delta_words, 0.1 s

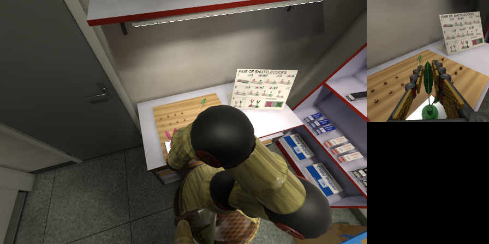R 80 709 412, 41 31 86, 90 0 -43, 22. Camera 897, 0 85 52, 100 0 0

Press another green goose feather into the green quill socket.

R down 5 close 6
